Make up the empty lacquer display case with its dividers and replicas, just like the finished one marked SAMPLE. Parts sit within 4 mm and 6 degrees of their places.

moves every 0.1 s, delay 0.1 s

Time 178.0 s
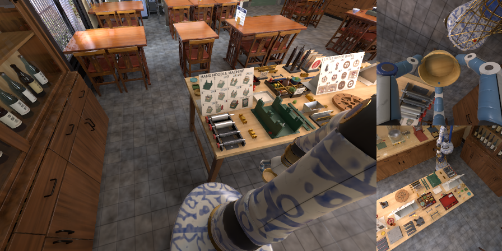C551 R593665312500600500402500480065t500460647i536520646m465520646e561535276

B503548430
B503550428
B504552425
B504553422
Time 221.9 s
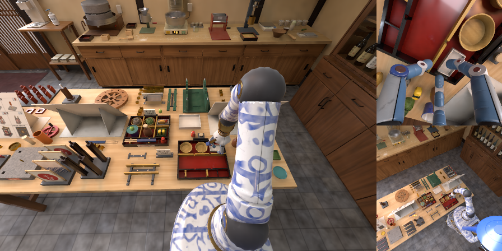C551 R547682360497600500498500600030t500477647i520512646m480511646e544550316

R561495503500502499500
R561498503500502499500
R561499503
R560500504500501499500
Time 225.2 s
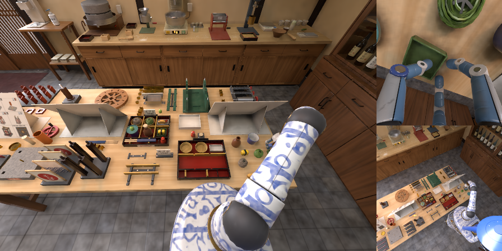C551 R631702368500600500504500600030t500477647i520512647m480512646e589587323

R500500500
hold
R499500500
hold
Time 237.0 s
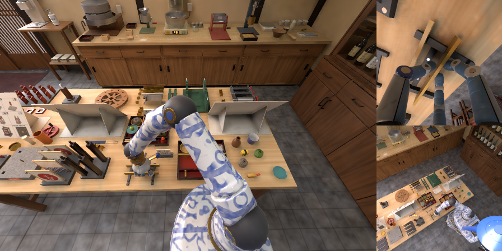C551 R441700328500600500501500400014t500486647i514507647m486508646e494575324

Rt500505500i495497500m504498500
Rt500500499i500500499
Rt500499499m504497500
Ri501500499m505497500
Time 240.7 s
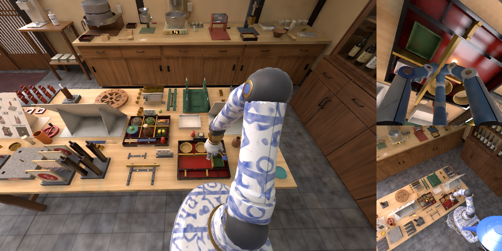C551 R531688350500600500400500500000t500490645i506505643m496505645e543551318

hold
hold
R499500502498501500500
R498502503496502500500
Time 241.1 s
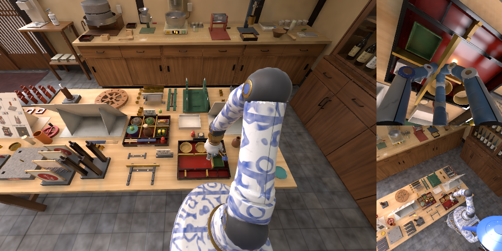C551 R531688350500600499400500500000t500490645i506505643m496505645e543552318

R499504502
R500505501499501501500
R500505500
R500505501500500500500
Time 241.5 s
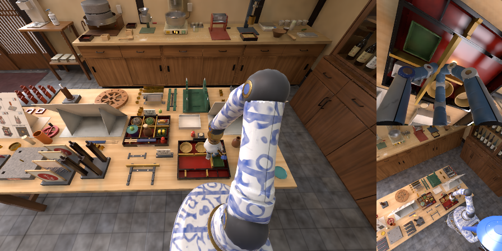C551 R530691351499600496400499502000t500490645i506505643m496505645e544554321

R500505502
R500505502
R500505501501500500500
R500506501502500500500
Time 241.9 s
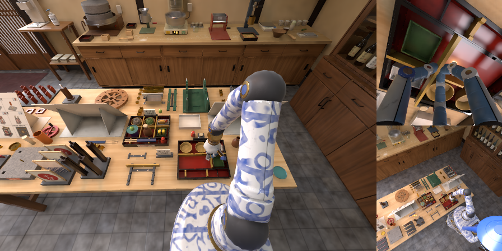C551 R530693351499600496400499502000t500490645i506505643m496505645e543556322

R500507500504500500500
R499506499505500500500
hold
R500500500501500500500
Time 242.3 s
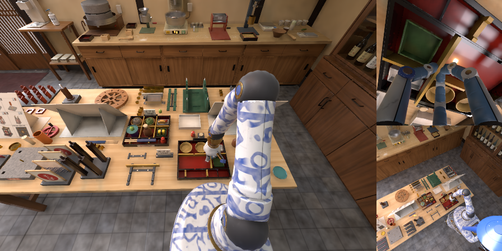C551 R530695351499600502400499502000t500489645i506505643m496505645e541556323

R500500500
hold
hold
R500503500
R500505500
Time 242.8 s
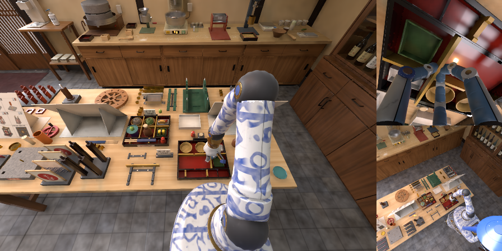C551 R530696351499600502400499502000t500489645i506505643m496505645e540556323

hold
R499501500
hold
hold
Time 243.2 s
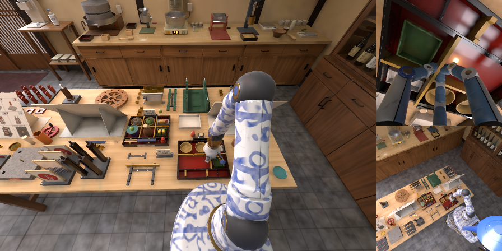C551 R530697351499600502400499502001t500489645i506505643m496505645e540557324

Rt500522486i476485479m526482476
Rt500508496i491494494m510493493
R499500500t500499500i501500500m499500500
Rt500499500i501501500m499501500
Rt500499499m499501499
Rt500499499i501501499m499501499
Rt500499499m499501499
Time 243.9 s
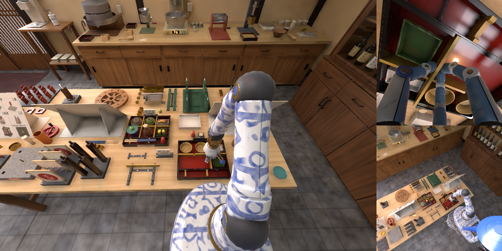C551 R530697351499600502400499502007t500485645i508506644m494507645e540557324

R500499500
R500493500
R500487500
R500485500t500500501i501500502m496501501
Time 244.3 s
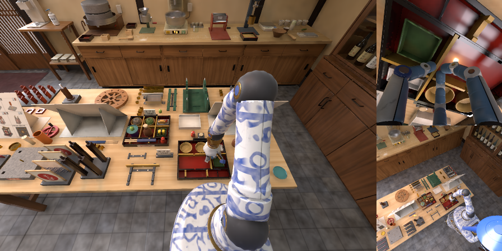C551 R530694351499600502400499502008t500485645i509507643m493507645e540555322

R500487500i503501502m494502501
R500492500t500499501i504501502m494501501
R500497500i504501502m496501501
Rt500499501m497500501
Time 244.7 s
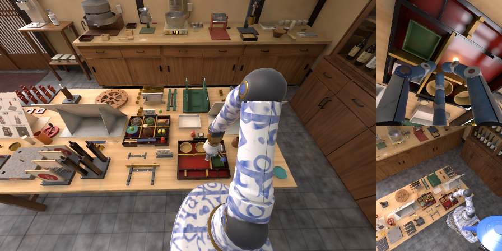C551 R530690351499600502400499502014t500484646i513508646m487508646e542552319

Ri502501501
Rt500499500
hold
R500498500t500497500i502501500m498501500
R498491500500499500500t500494500i506503500m494503500
R493483499500496500500
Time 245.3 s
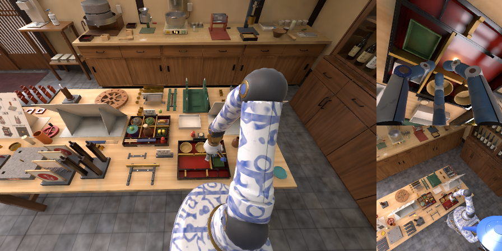C551 R530689351499600502400499502020t500482647i515509647m485509646e542551318

R476481497500488500500e489489487
R458483497500479499500
R445488496499472499500
R440493495499469499500
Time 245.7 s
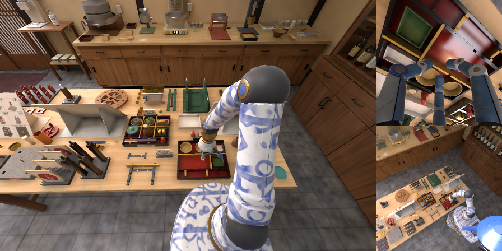C551 R516682350500600502402500478030t500477646i520511647m480511646e535548314

R438496495500468500500
R437499495500469500500
R437500495499469500500
R437500495499468500500
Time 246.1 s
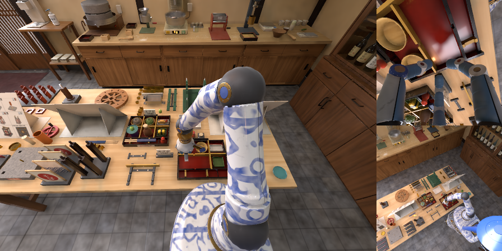C551 R488680347500600501424501435030t500477646i520511647m480511646e523552317

R438501495500468500500
R438502495500469500500
R440505496500470501500
R443510496500471501500
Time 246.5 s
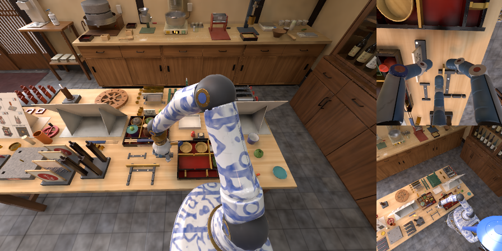C551 R461681344501600500464500407030t500477646i520511647m480511646e511561322

R450518496500475501500
R460525497500480501500
R477525498501488501500
R492521499
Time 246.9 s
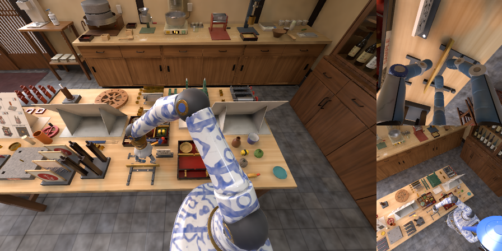C551 R441690342501600499499499400030t500477646i520511647m480511646e500575327

R500512500
hold
R501500501500500500500
hold
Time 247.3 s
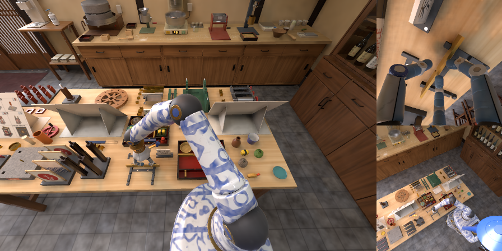C551 R440694342500600500500500400030t500477646i520511647m480511646e498576327

hold
R502504495
R504509491
R503512493
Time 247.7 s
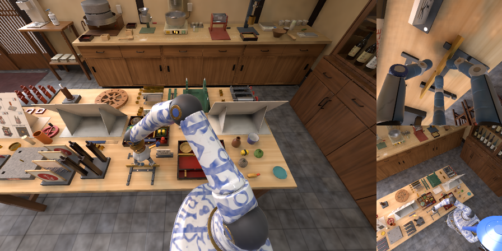C551 R440696341500600500500500400030t500477646i520511647m480511646e498577327

R501512497
R501508499
hold
hold
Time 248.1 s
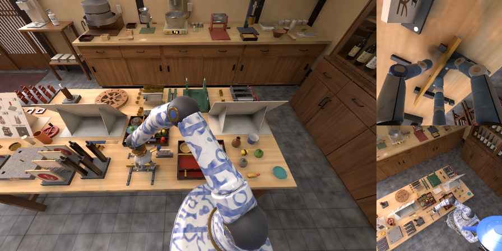C551 R441700340500600500500500400030t500477646i520511647m480511646e497578327

Rt500502500i497499500m502499500
Rt500505500i495498500m504498500
Ri495498500m504498500
Rt500505500i495497500m504498500
Rt500505500i496497500m504498500
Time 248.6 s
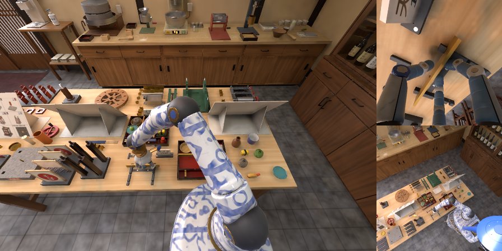C551 R441700340500600500500500400021t500482646i516510647m483510647e497578327

Rt500505500i495497500m504498500
Rt500505500i495497500m504498500
Rt500505500i495497500m504497500
Rt500499500i499499499m505497500
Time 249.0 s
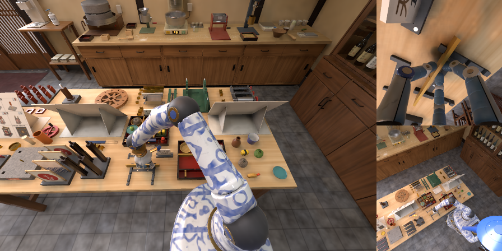C551 R441700340500600500500500400011t500487647i511507647m487508647e497578327

Rt500499500m505497500
Rm506496499
Rm506496499
Rt500507497i494496497m508495495
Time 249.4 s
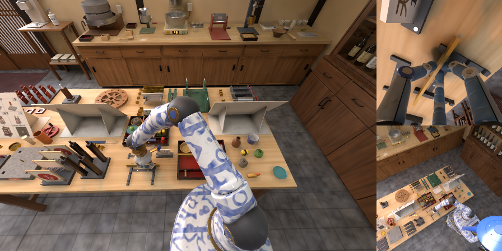C551 R441700340500600500500500400008t500486647i511506646m491506648e497578327

Rt500519489i479487485m522486482
Rt500529480i468481471m532480468
Rt500532477i467480467m533479464
hold
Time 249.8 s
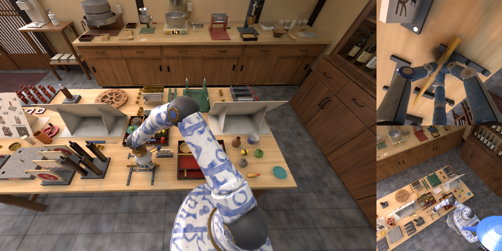C551 R441700340500600500500500400001t500489646i506505644m496505645e497578327

Rt500529479
Rt500529479
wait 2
R500491500
R500480500
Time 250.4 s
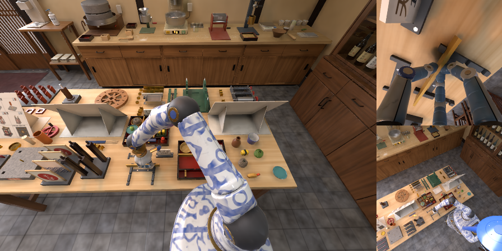C551 R441699340500600500500500400000t500489645i506505644m496505645e497577327

R501466500
R503455500500501500500
R517455502500511500500
R532463504499521500500
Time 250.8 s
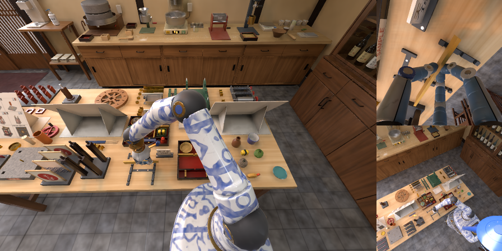C551 R442683340500600501497501400000t500489645i506505644m496505645e504565323

R541475506499527500500
R545486507499531500500
R546493507499532500500
R546497507499531500500
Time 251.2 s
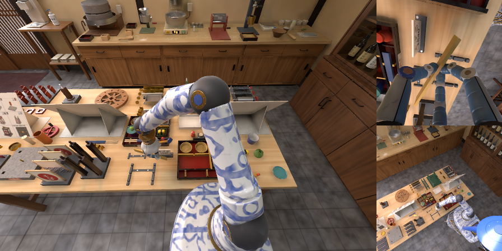C551 R460674343499600500456500410000t500489645i506505644m496505645e516554317

R546499507499531499500
R546500507500531499500
R546501507500531499500
R546503506499531500500
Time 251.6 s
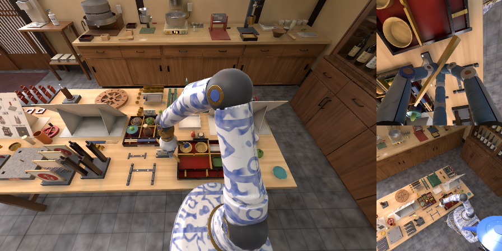C551 R481673346500600500419500441000t500490645i506505644m496505645e524548313

R545506506499530500500
R544511507500530499500
R539519506500527499500
R531526505500521500500
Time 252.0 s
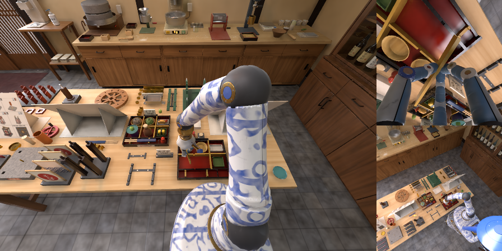C551 R500678349500600500401500484000t500490645i506505644m496505645e530548314

R518526503500512500500
R507521500500505499500
R501511500
R499503500
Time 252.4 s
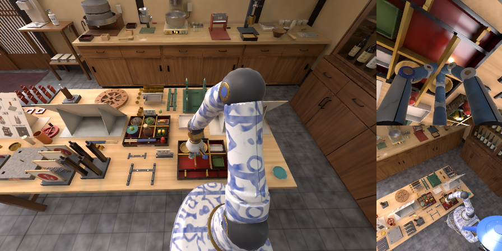C551 R507688350500600499400500500000t500490645i506505644m496505645e529553319

hold
hold
hold
R500501499498501500500
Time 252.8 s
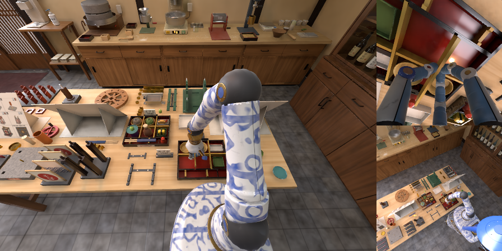C551 R507688350500600499400500500000t500490645i506505644m496505645e528553319

R500502498496501501500
R500503499497501501500
R500504500498501501500
R500505500
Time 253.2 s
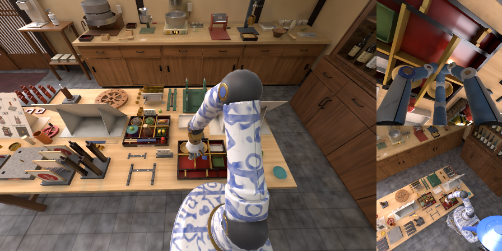C551 R507690350499600495400499502000t500490645i506505644m496505645e530555322

R500505501
R500505502
R500505502
R500506501501500500500
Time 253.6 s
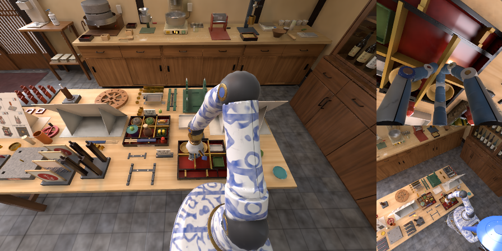C551 R507692350499600494400499502000t500490645i506505644m496505645e530557324

R500507500502500500500
R500507499504500500500
R500506498505500500500
hold
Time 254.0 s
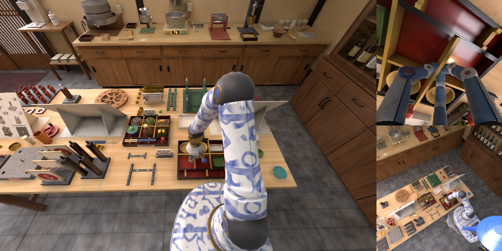C551 R507695350499600499400499502000t500490645i506505644m496505645e526557323

hold
hold
hold
R500503500
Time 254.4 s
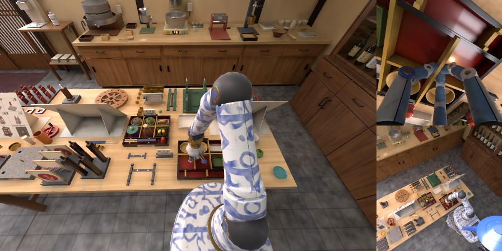C551 R507695349499600500400499502000t500490645i506505644m496505645e526557323

R500507500
R500508500
R500506500
R500504500
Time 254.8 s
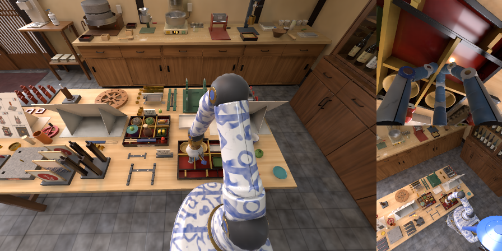C551 R507699349499600500400499502000t500490645i506505644m496505645e525560325

hold
Ri468480468
hold
Rt500523486i474484478m526482476
Rt500508496i490494494m510493493
R499501500t500499500i501500500m499500500
Rt500499500m499500500
Rt500499500i501501500m499501500
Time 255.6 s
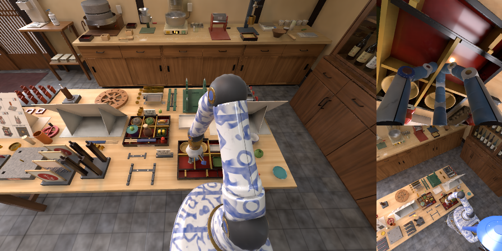C551 R507699349499600500400499502005t500487646i508506645m494506646e524560325

Rt500499499i501501499m499501499
Rt500498499i502501499m498501499
hold
R500498500i501500500
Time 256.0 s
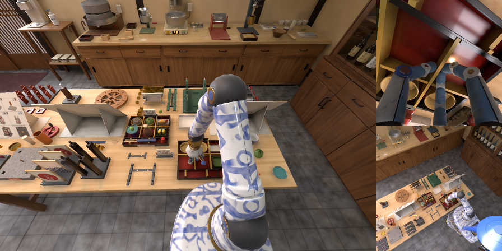C551 R507699349499600500400499502008t500485645i510507644m494507644e524560325

R500491500
R500484500t500502501
R500481500t500500501i502501501m495501501
R500482500t500499501i503501502m494501502
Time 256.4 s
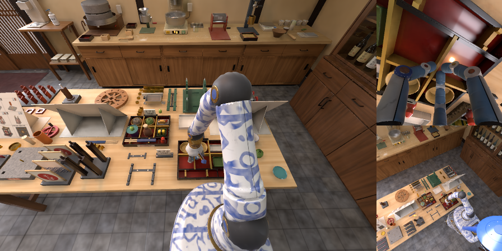C551 R507693349499600500400499502009t500486646i510507644m491508645e527556322

R500489500t500498501i504501502
Rm497501501
Rt500499500m498500500
Rt500499500
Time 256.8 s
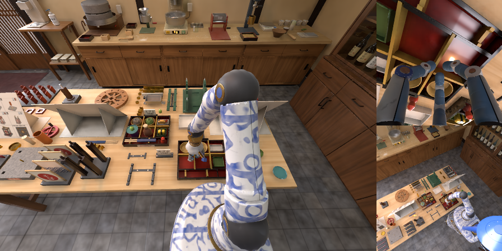C551 R507690349499600500400499502016t500484646i514508646m486508646e528554320

Rm499500500
hold
R501498500t500497500i503502500m497502500
R502492500t500491500i508505500m492504500
R505485499t500486500i513507500m488507500
R520482498500501500500t500484500i515509500m485508500
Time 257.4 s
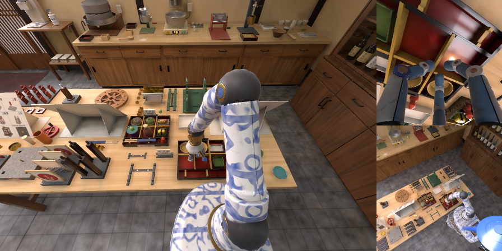C551 R507688349499600500400499502028t500477646i518511646m481511646e530551318

R537482497t500485500i514508500m486508500
R550486496500502500500
R557492495500503499500
R560496496
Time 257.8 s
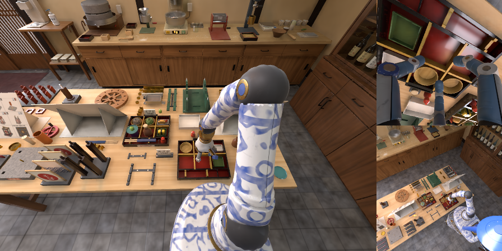C551 R525681348499600501400499505062t500460647i534520646m466519646e543546311

R560498496499502500500
R560500495499503500500
R559502495500503499500
R557504495500503499500
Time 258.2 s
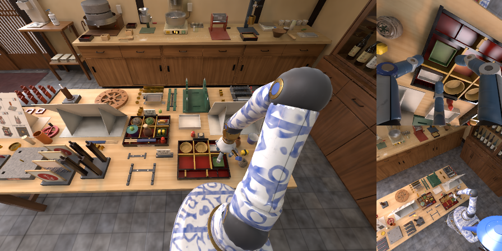C551 R552681346499600500400499508064t500460647i535520646m465520646e558546307

R554507496500502499500
R548513496500502499500
R539518497
R523520499500501499500
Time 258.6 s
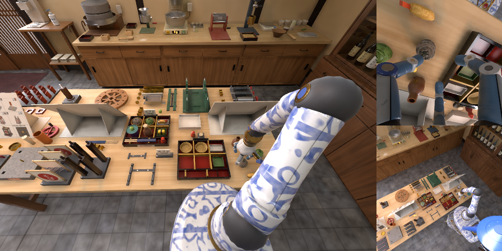C551 R575685345499600500401499512064t500460647i535520646m465520646e571552306

R509518500
R501510500
hold
hold
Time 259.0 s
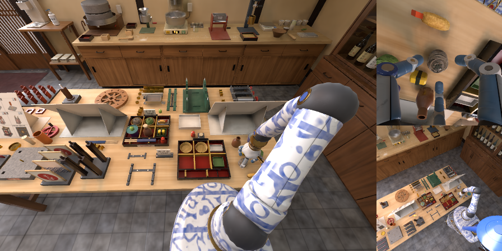C551 R579691345499600500401499512064t500460647i535520646m465520646e573555309

R500500500
hold
hold
R501504502
R502509504
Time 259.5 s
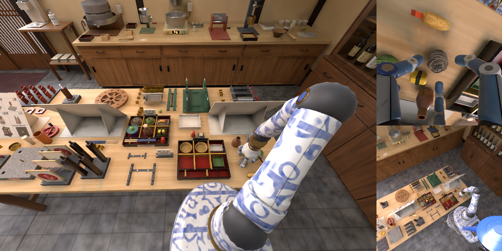C551 R579692345500600500401500512064t500460647i535520646m465520646e573556310

R501512504
R501513503
R500513501
R500511500
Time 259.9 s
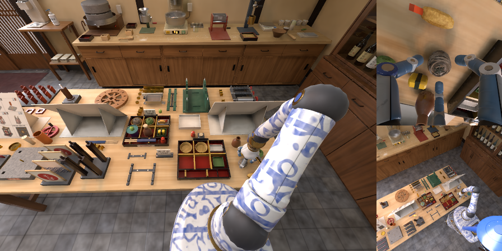C551 R579697346500600500401500512064t500460647i535520646m465520646e574560314

R500506500
hold
hold
Rt500503500i498499500m502499500
Rt500508500i493496500m507496500
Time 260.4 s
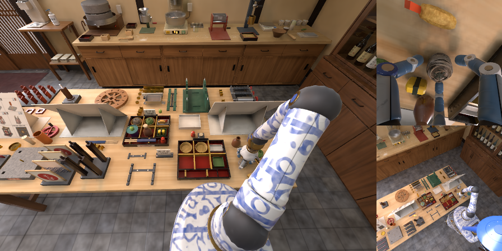C551 R579700346500600500401500512064t500460647i535520646m465520646e574561315

Rt500512500i490494500m510494500
Rt500512500i490494500m510494500
Rt500502500i499499500m501500500
Rt500503498i496497498m504498498
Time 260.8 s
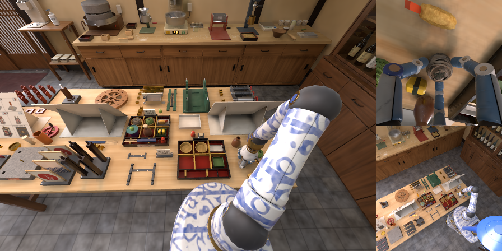C551 R579699346500600500401500512046t500470647i527516647m473516647e574561315

Rt500506497i491495496m509495496
Rt500508497i489494496m511494496
Ri490494497m510494497
hold
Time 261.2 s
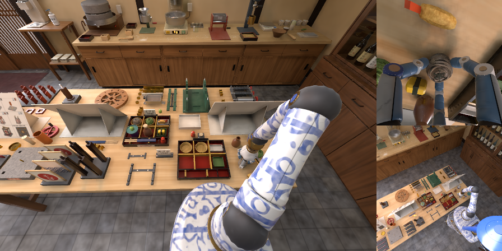C551 R579700346500600500401500512044t500470646i526515646m474515646e574561315

hold
R500491500
R500480500
R500465500
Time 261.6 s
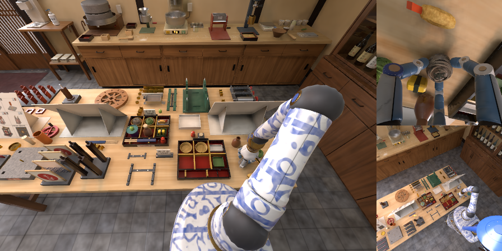C551 R579695346500600500401500512044t500470646i526515646m473515646e574558313

R496454501500501500500
R480455506500506500500
R462462511499511500500
R448475515499514500500
